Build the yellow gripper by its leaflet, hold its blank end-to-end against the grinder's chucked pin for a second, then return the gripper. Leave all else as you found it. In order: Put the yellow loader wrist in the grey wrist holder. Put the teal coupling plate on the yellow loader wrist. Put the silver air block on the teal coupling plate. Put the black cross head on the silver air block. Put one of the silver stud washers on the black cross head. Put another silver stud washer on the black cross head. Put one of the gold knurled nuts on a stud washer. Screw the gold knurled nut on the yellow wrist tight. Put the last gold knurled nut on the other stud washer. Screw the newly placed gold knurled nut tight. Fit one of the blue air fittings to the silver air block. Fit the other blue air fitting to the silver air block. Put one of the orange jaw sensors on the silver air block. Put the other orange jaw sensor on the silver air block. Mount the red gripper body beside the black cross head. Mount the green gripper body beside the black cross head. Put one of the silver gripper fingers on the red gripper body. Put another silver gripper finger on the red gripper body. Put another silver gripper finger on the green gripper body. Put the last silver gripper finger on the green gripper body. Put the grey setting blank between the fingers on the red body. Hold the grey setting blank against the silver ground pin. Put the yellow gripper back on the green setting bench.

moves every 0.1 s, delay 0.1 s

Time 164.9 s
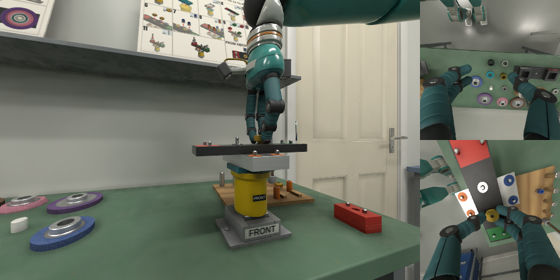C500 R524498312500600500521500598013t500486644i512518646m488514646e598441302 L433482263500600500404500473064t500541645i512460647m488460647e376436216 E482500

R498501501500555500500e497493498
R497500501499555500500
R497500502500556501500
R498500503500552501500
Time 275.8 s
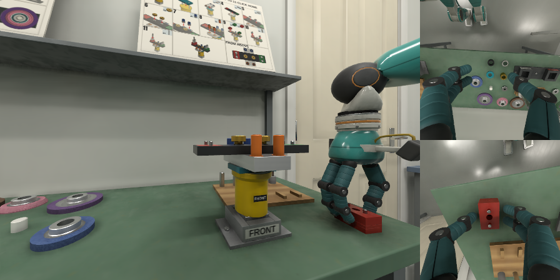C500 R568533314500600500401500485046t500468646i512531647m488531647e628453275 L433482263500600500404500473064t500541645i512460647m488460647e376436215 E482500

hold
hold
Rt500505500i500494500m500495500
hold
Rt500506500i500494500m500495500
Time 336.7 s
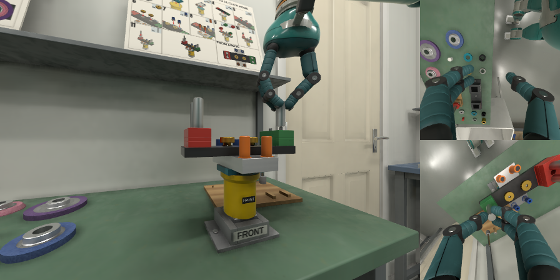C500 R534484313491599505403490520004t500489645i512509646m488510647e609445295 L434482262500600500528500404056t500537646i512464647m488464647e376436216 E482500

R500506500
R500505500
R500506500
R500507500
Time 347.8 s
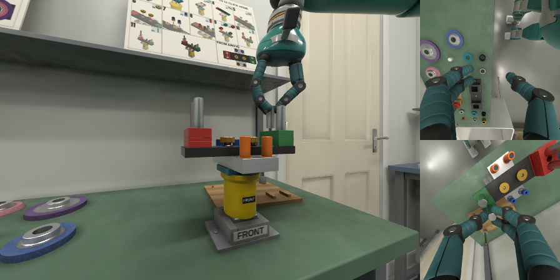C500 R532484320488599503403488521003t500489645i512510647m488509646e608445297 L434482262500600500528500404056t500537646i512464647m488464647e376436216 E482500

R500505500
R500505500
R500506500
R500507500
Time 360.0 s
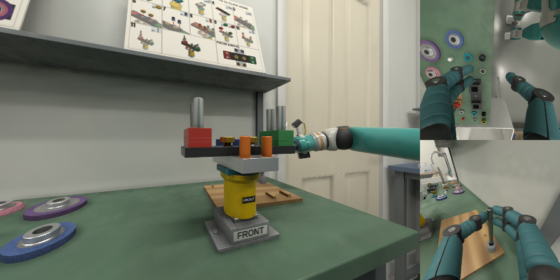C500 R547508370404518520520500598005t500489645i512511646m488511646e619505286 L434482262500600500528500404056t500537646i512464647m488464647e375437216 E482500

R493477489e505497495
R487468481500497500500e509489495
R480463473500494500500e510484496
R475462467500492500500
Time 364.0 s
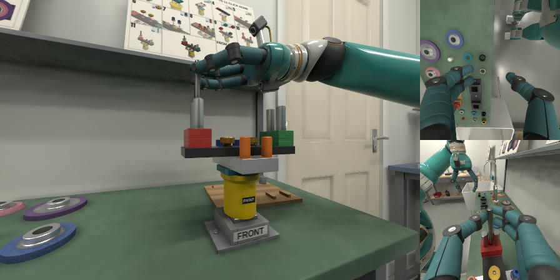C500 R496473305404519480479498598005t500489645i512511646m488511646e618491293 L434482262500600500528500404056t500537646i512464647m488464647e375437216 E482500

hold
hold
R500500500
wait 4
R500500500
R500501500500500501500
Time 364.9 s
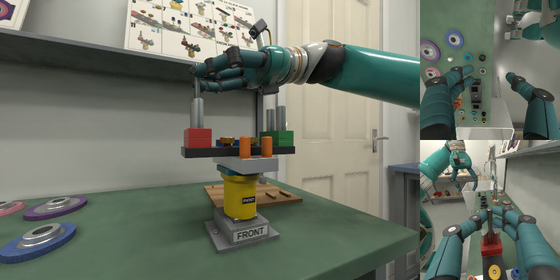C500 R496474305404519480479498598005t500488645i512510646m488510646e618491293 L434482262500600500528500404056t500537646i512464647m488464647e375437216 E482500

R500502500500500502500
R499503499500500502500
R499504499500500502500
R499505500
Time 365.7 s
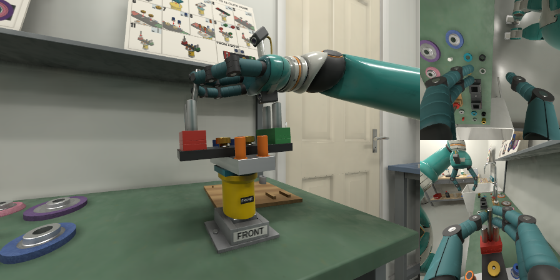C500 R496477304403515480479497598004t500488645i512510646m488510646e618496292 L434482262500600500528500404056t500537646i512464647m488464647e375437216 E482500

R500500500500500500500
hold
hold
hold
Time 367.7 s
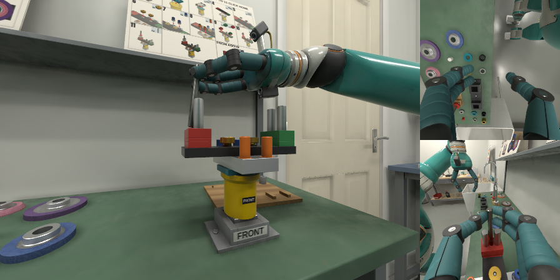C500 R496474305404517480479498598004t500489645i512510646m488510646e618492293 L434482262500600500528500404056t500537646i512464647m488464647e375437216 E482500

R500499500
hold
hold
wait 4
R500500500500500499500
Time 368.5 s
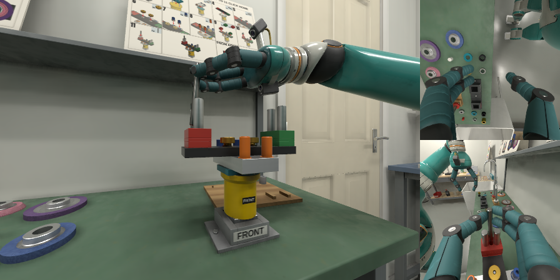C500 R496474305404519480479498598004t500489645i512510646m488510646e618491293 L434482262500600500528500404056t500537646i512464647m488464647e375437216 E482500

R499501500500500497500
R499501500501500495500
R499501500501500495500
R499502500501500495500
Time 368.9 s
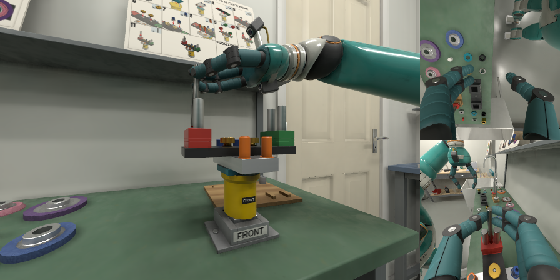C500 R496475305405524480479498598004t500489645i512510646m488510646e618489294 L434482262500600500528500404056t500537646i512464647m488464647e375437216 E482500

R500504500
R500504500
R500505500
R500507499500500499500
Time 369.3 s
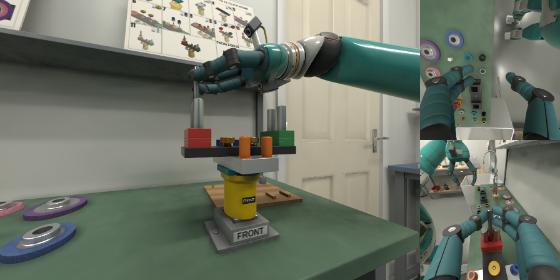C500 R496476305406527480479498598004t500489645i512510646m488510646e617487294 L434482262500600500528500404056t500537646i512464647m488464647e375437216 E482500

R500508500
R500507500
R500507500
R499499500
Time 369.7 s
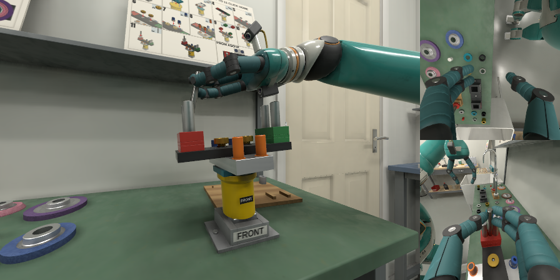C500 R496478305406527480479498598004t500489645i512510645m488510645e618488294 L434482262500600500528500404056t500537646i512464647m488464647e375437217 E482500

R499498500
hold
hold
hold
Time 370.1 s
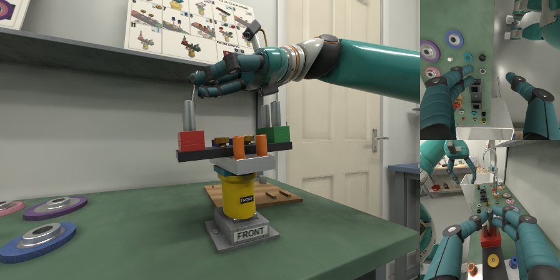C500 R496477305406528480479499598004t500489645i512510645m488510645e618487294 L434482262500600500528500404056t500537646i512464647m488464647e375437216 E482500

hold
R499499500
R499498500
R500498500
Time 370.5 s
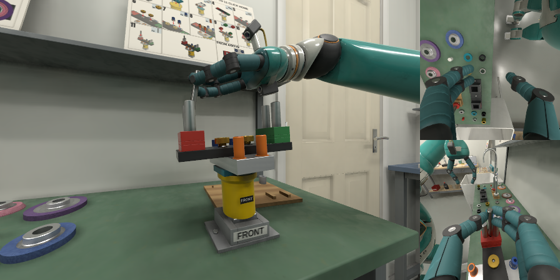C500 R496477305406528480479499598004t500489645i512510645m488510645e617487294 L434482262500600500528500404056t500537646i512464647m488464647e375437216 E482500

hold
hold
hold
R500499500
R500497500
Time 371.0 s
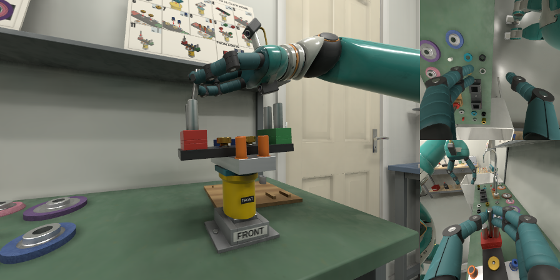C500 R496477305406528480479499598004t500489645i512510645m488510645e617487294 L434482262500600500528500404056t500537646i512464647m488464647e375437216 E482500

R500495500500500502500
R500494500499500504500
R501496499499500506500
R501498499499500507500
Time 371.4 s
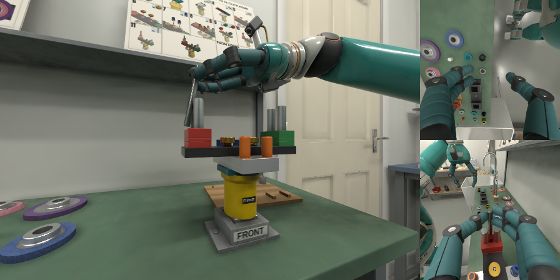C500 R496475305405524480479498598004t500489645i512510645m488510645e617488294 L434482262500600500528500404056t500537646i512464647m488464647e375437216 E482500

R501500500499500505500
hold
hold
hold
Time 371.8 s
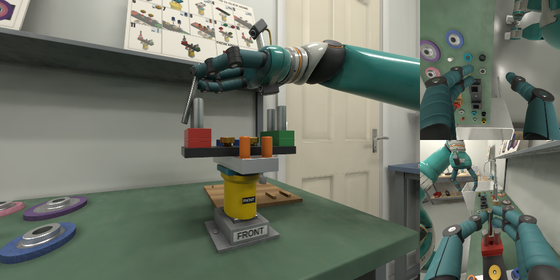C500 R496474305404519480479498598004t500489645i512510645m488510645e618492293 L434482262500600500528500404056t500537646i512464647m488464647e375437216 E482500

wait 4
R500500500501500499500
R500500499501500497500
R499500499501500496500
R499500500502500494500
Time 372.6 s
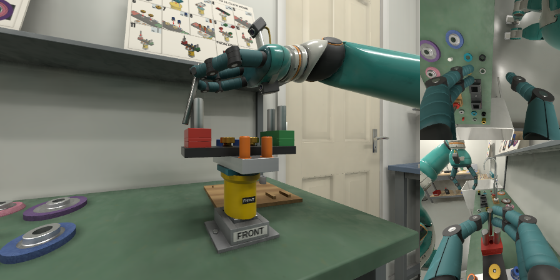C500 R496474304404522480479498598004t500489645i512510645m488510645e618491293 L434482262500600500528500404056t500537646i512464647m488464647e375437216 E482500

R499499500502500493500
R499499500502500492500
R499500500503500492500
R499501500503500492500
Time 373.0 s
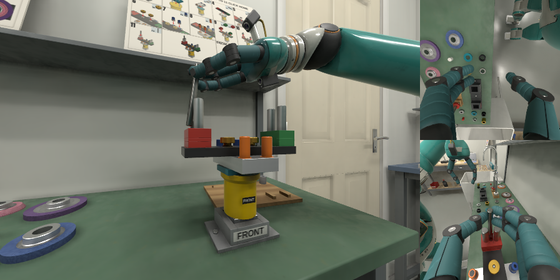C500 R496475304407532481479497598004t500489645i512510645m488510645e617484295 L434482262500600500528500404056t500537646i512464647m488464647e375437216 E482500

R500501500502500493500
R500502500501500496500
R500504500
R500505499
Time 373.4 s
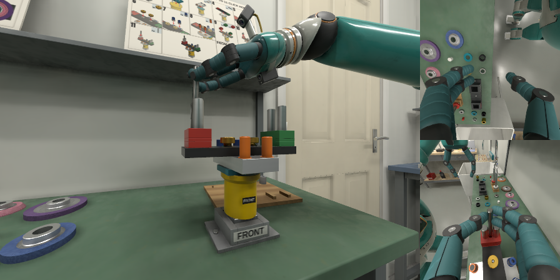C500 R496476305410540482478496598004t500489645i512510645m488510645e616479297 L434482262500600500528500404056t500537646i512464647m488464647e375437216 E482500

R500507499500500499500
R500508500
R500507500
R500507500
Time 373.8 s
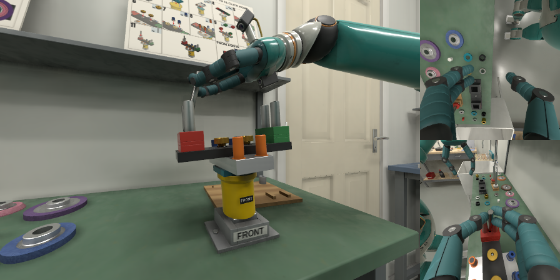C500 R496478305410540482479496598003t500490644i512509645m488510645e616480296 L434482262500600500528500404056t500537646i512464647m488464647e375437216 E482500

R500499500500500500500t500511496i500493498m500491497
hold
R498499500
hold
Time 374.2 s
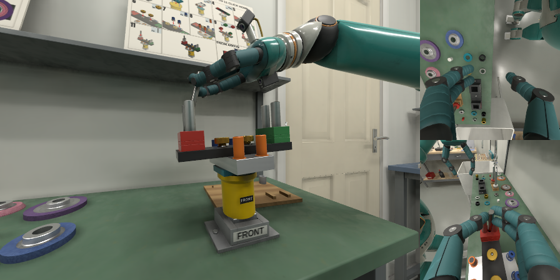C500 R496477305410540482479496598002t500490645i512509646m488510646e616480296 L434482262500600500528500404056t500537646i512464647m488464647e375437216 E482500

hold
hold
R499499499
R499498499
hold
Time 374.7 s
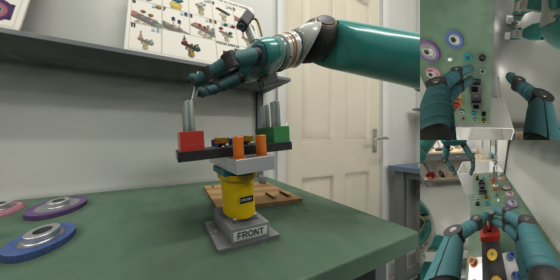C500 R496477305410540482479496598002t500490645i512509646m488510646e616480296 L434482262500600500528500404056t500537646i512464647m488464647e375437216 E482500

R500499500
hold
hold
R500499500
R500497500
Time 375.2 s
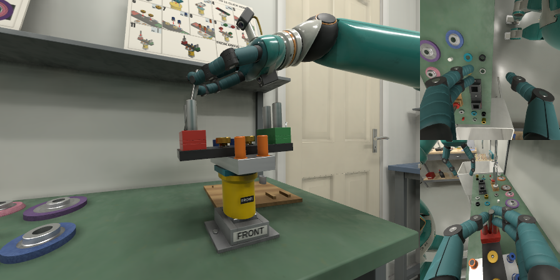C500 R496477304410540482479496598003t500490645i512510646m488510646e616480297 L434482262500600500528500404056t500537646i512464647m488464647e375437216 E482500

R500494500
R501493500499500503500i500492497m500489496
R501496500496500510500
R502499501495500515500
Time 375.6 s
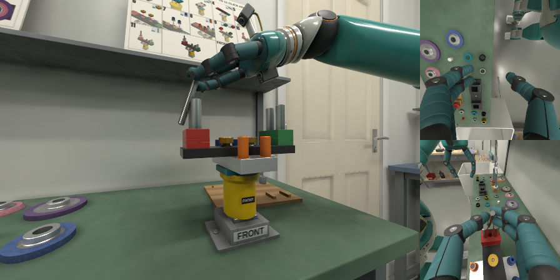C500 R496474304409537482479496598001t500491645i512509646m488510646e617482296 L434482262500600500528500404056t500537646i512464647m488464647e376437216 E482500

R502501501496500514500
R501501501497500510500
R500500500
hold
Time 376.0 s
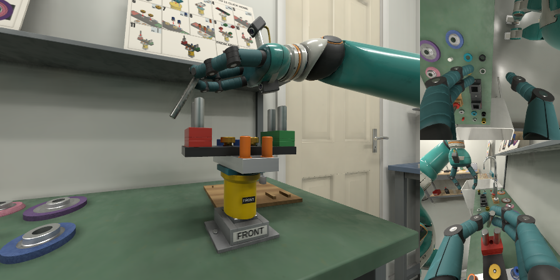C500 R496474305404520480479498598001t500491645i512508646m488510646e617491293 L434482262500600500528500404056t500537646i512464647m488464647e375437216 E482500

hold
hold
hold
hold
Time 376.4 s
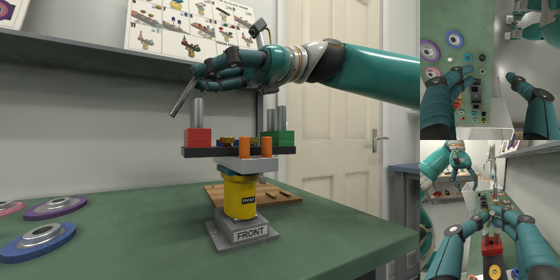C500 R496474305404519480479498598001t500491645i512508646m488510646e618492293 L434482262500600500528500404056t500537646i512464647m488464647e375437216 E482500

hold
R500498500
R499496500501500498500
R498493499502499496500
R497490498503499493500
R496486498504500491500m500488495
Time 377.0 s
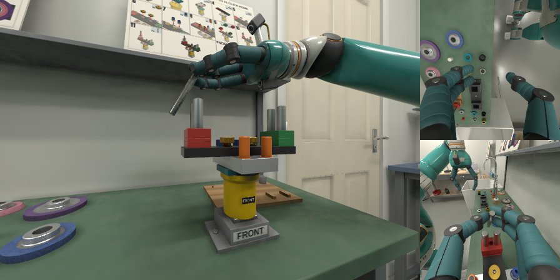C500 R496473304405522480478497598001t500491645i512508646m488510646e617489294 L434482262500600500528500404056t500537646i512464647m488464647e375437216 E482500

R495483497505500490500
R495483497505500489500
R496483498505501488500
R498486499505501489500
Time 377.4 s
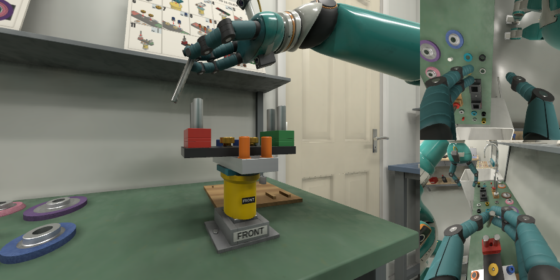C500 R494467303409538481478494597001t500491645i512508646m488510646e613477299 L434482262500600500528500404056t500537646i512464647m488464647e375437216 E482500

R500490500505500489500
R501494500505499489500
R502496500505500489500
R503498500505500490500
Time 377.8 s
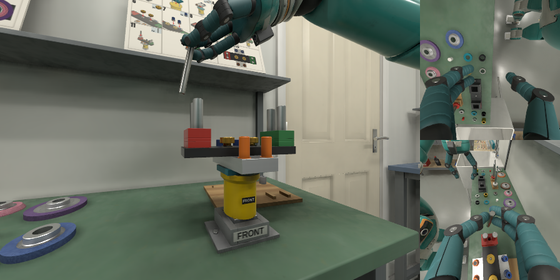C500 R494462303417554485477490597001t500491645i512508646m488510646e607468304 L434482262500600500528500404056t500537646i512464647m488464647e375437216 E482500

R503499501504500492500
R502500501502500494500
R501500501502500497500
R500499500501500499500
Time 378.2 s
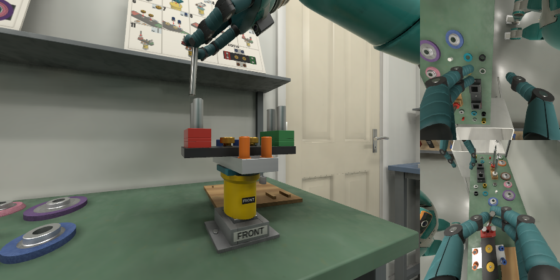C500 R496462304425565489475488596001t500491645i512508646m488510646e603463306 L434482262500600500528500404056t500537646i512464647m488464647e375437216 E482500

hold
hold
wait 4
R501501500501500499500
R501501500501500498500
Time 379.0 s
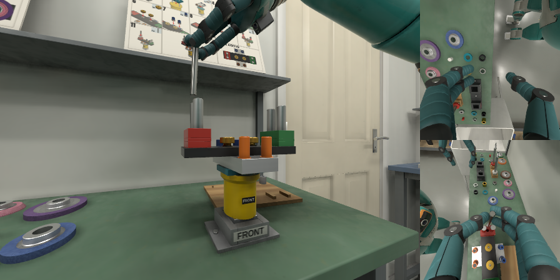C500 R496462304425565489475487596001t500491645i512508646m488510646e603463306 L434482262500600500528500404056t500537646i512464647m488464647e375437216 E482500

R501501501501500497500
R500502501502500497500
R500505501
R500506500
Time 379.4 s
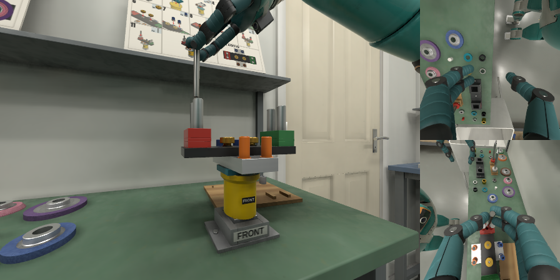C500 R496463304427568491475486596001t500491645i512508646m488510646e602462306 L434482262500600500528500404056t500537646i512464647m488464647e375437216 E482500

R501507500500500499500
R501508500
R500509500
R500511500
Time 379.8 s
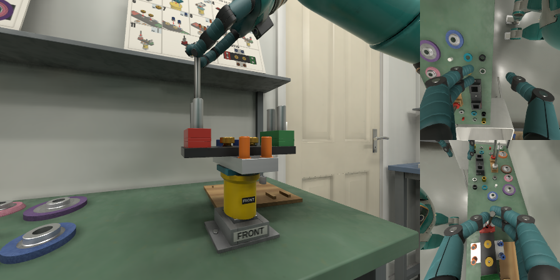C500 R496466304428569491475486596001t500491645i512508646m488510646e603463306 L434482262500600500528500404056t500537646i512464647m488464647e375437216 E482500

R500512500e507502496
R500512500
R500511500
R501510500
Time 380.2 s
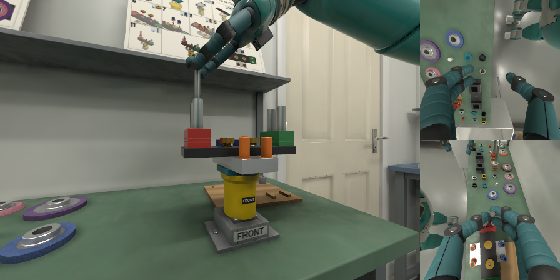C500 R496471304428569491475486596001t500491645i512508646m488510646e605464305 L434482262500600500528500404056t500537646i512464647m488464647e375437216 E482500

R501507500
R500504500
hold
Rt500509496i500494497m500487494
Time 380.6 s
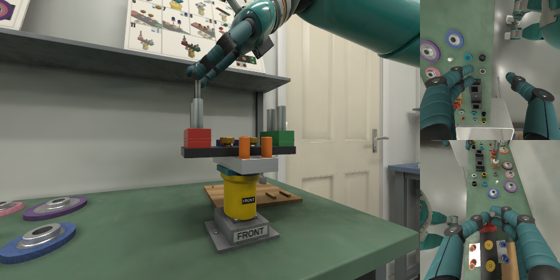C500 R496475304428569491475486596001t500491645i512508646m488510646e606466304 L434482262500600500528500404056t500537646i512464647m488464647e375437216 E482500

hold
hold
hold
hold
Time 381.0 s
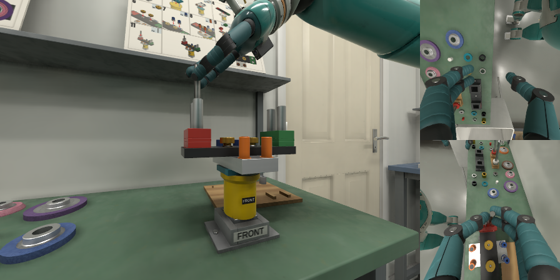C500 R496475304428569491475486596001t500491645i512508645m488510646e606466304 L434482262500600500528500404056t500537646i512464647m488464647e375437216 E482500

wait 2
R499500500
R498501500
hold
R500502500
R501503500
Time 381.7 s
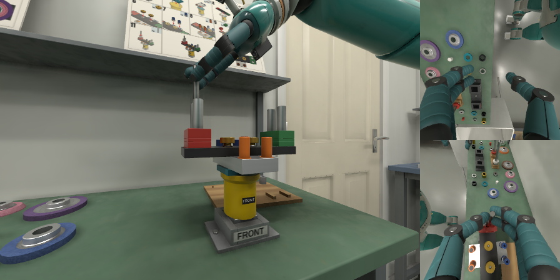C500 R496475304428569491475486596001t500491645i512508645m488510646e605466305 L434482262500600500528500404056t500537646i512464647m488464647e375437216 E482500

R500504500
R500503500
R500504500
R500504500
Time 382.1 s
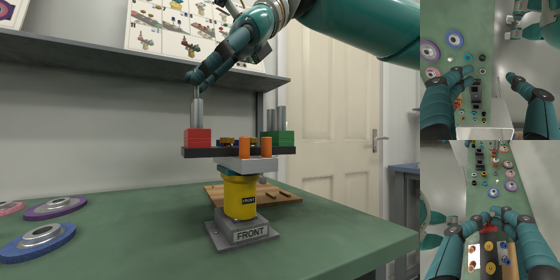C500 R496477304428569491475486596001t500491645i512508645m488510646e606466305 L434482262500600500528500404056t500537646i512464647m488464647e375437216 E482500

R500503500
hold
hold
hold
R500500499501500500500
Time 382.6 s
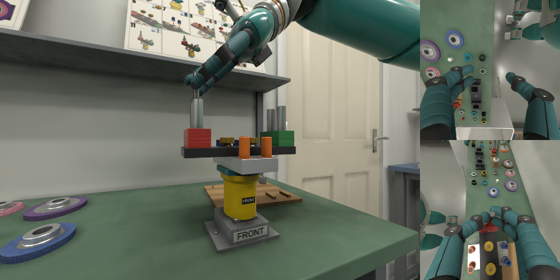C500 R496478304428569491475486596001t500491645i512508645m488510646e606467304 L434482262500600500528500404056t500537646i512464647m488464647e375437216 E482500

R500501499
hold
R501502500
R501504500
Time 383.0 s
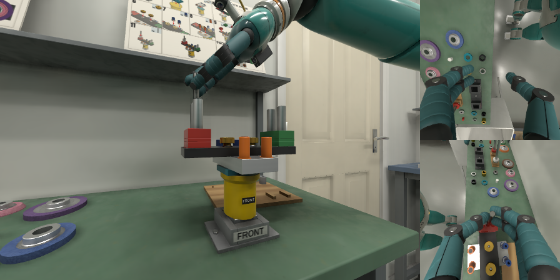C500 R496478304428569492475485596001t500491645i512508645m488510646e606467304 L434482262500600500528500404056t500537646i512464647m488464647e375437216 E482500

R500505500
R500505500
R500507500
R500499500500500500500
